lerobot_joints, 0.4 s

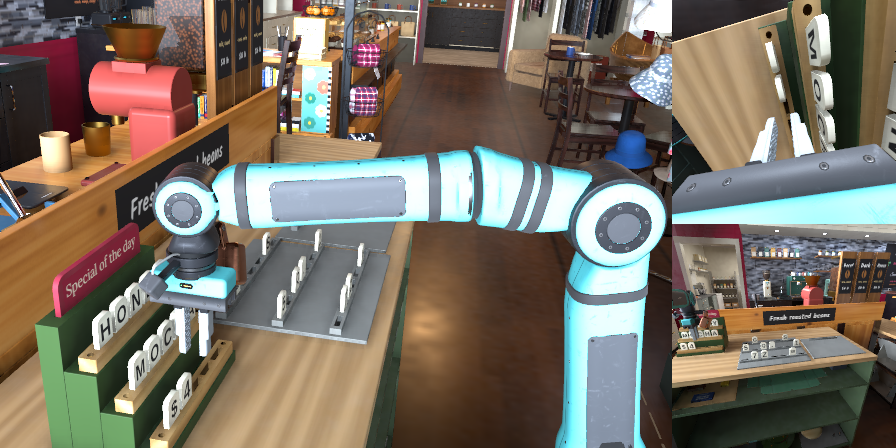R joints -34 3 92 0 84 100, 588 355 114, 1 0 -100, 91 41 1, 20. Base. Camera -20 912 624, 52 -77 -36, -82 -57 5
{"j1.pos": -34.0, "j2.pos": 3.4, "j3.pos": 92.3, "j4.pos": -0.1, "j5.pos": 83.7, "j6.pos": 100.1, "grip.pos": 18, "forward.pos": 0.0, "left.pos": 0.0, "turn_left.pos": 0.0}

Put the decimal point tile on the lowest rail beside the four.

{"j1.pos": -23.2, "j2.pos": 1.2, "j3.pos": 94.3, "j4.pos": -0.2, "j5.pos": 84.0, "j6.pos": 89.3, "grip.pos": 18, "forward.pos": 0.0, "left.pos": 0.0, "turn_left.pos": 0.0}
